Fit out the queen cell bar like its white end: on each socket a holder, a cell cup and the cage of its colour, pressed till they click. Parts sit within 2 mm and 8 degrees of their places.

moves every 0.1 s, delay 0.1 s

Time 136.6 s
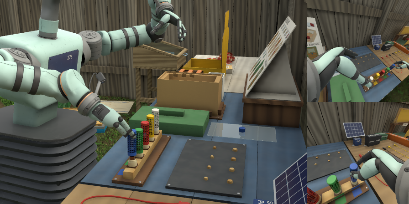C516 R486589487559574533548501412010t513523604i513553605m505538554e381538470 L512537582463563431408487538081t513510603i518411604m503411605e502546684

hold
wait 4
R499501501
R498504500
R498506500
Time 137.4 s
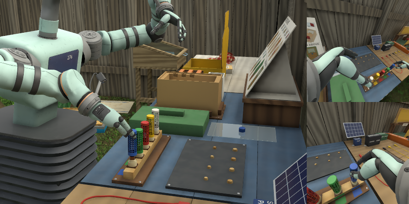C516 R486590487559574533548501412010t513523604i513553605m505538554e381538469 L512537582463563431408487538081t513510603i518411604m503411605e502546684

R499507500
R499506500
R499505501
hold
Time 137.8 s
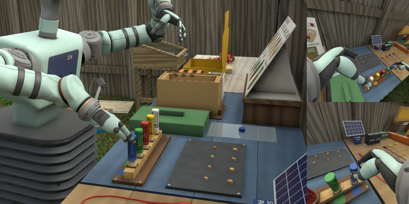C516 R486593487559574533548501412010t513523604i513553605m505538554e382540469 L512537582463563431408487538081t513510603i518411604m503411605e502546684

hold
hold
Rt500503499i500497499
Rt501500500i500499500
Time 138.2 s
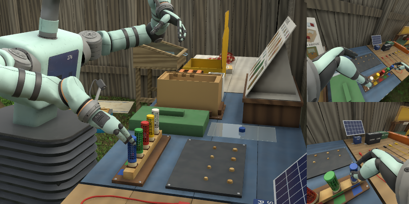C516 R486594487559574533548500412010t513523604i513554605m505538554e382540469 L512537582463563431408487538081t513510603i518411604m503411605e502546684

Rt500499500i500501500
Rt500499500i500502500
Rt500498500i500502500
Rt500497500i500503500
Ri500504500m500500501
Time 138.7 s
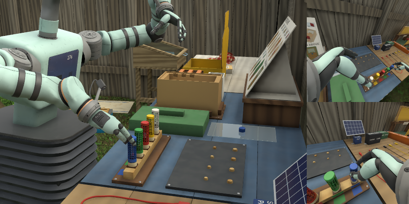C516 R486594487559574533548501412014t513520604i513556606m505538554e382540469 L512537582463563431408487538081t513510603i518411604m503411605e502546684

Rt500499500i500504500m500501503
Rm500499506
Rm500499506
R500492501m500498504
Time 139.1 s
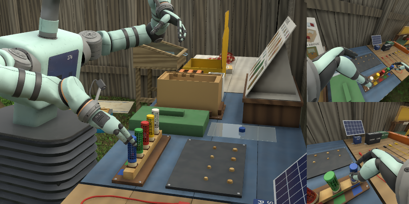C516 R486594487559574533548501412017t513519604i513560606m505537559e382540469 L512537582463563431408487538081t513510603i518411604m503411605e502546684

R500482502m500500503
R499480503
R499488502
hold
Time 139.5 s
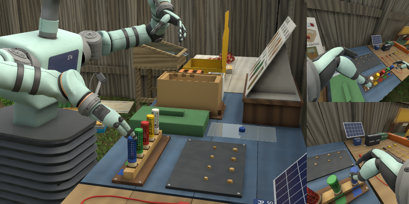C516 R486588488559574533548501412017t513519604i513561606m505537562e381538470 L512537582463563431408487538081t513510603i518411604m503411605e502546684

hold
Rt500504501i500494500
R499499501t500510501i500489500
Rt500502500i500497499m500500499
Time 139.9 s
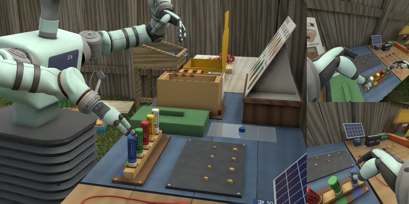C516 R486588488559574533548501412011t513522605i513556606m505537562e381538470 L512537582463563431408487538081t513510603i518411604m503411605e502546684

Rt500503499i500497499
Rt500504500i500496500m500499500
Rt500503500i500498500
Rm500500499
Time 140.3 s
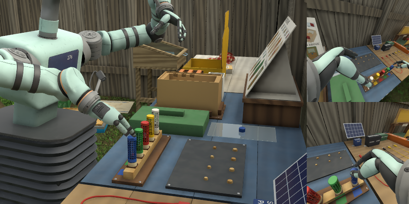C516 R486588488559574533548501412004t513527605i513551605m505536562e381538470 L512537582463563431408487538081t513510603i518411604m503411605e502546684

Rt499503500i500498500m500501500
Rt500502499i500498500
Rt500502500i500499500m500500501
Rt500502499i500499499
Rt500502500i500499500m500500499
R499501501t500501500m500499500
R499505501m500500499
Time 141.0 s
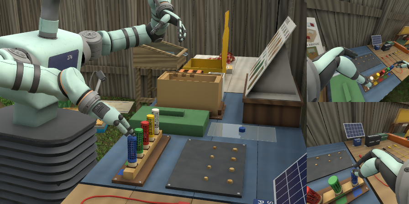C516 R486589488559574533548501412000t513530604i513549605m505537562e381538470 L512537582463563431408487538081t513510603i518411604m503411605e502546684

R500507501t500499500m500500501
R499509501
R499511500t498499500i499501500
Ri499502501
